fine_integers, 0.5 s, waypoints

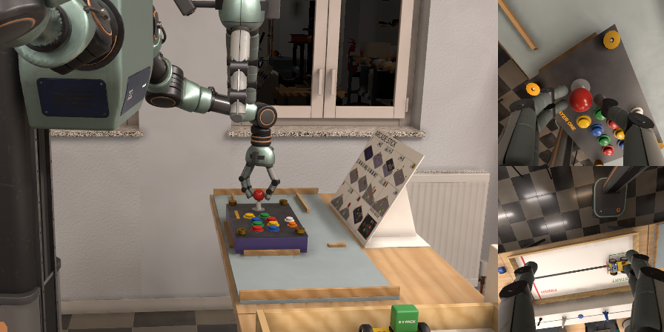R 330 -398 534, 0 0 -100, 0 100 0, 126, tips 0 -75 146, 12 74 147, -12 74 147. L 357 672 111, -1 0 -100, 90 -44 -1, 38, tips 0 28 145, 12 -27 147, -12 -27 147. Base. Camera 357 -1232 649, -2 97 -23, 100 2 2
32990,-39843,53429,6,-31395,13,12610,0,-7490,14558,1151,7365,14673,-1152,7365,14673,35699,67217,11133,-26578,-16642,72,3790,0,2788,14542,1152,-2704,14650,-1151,-2721,14690,0,0,0

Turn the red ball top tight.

32990,-39840,53430,5,-31385,12,12610,0,-7487,14559,1152,7360,14675,-1151,7360,14675,35693,67292,11201,-19074,-24860,35,3796,0,2796,14538,1152,-2714,14644,-1151,-2652,14684,16,-2,0
